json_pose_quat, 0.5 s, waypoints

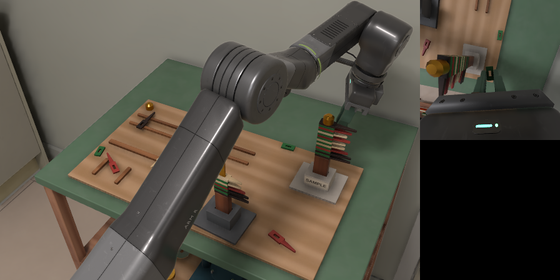R 705 -293 967, -2 24 -97, 100 9 0, 16. Base. Camera -165 -300 1655, 70 26 -66, 31 -95 -4
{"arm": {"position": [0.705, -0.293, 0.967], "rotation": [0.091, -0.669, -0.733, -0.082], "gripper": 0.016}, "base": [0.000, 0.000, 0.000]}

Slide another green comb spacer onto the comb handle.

{"arm": {"position": [0.664, -0.257, 1.082], "rotation": [0.084, -0.717, -0.686, -0.088], "gripper": 0.000}}
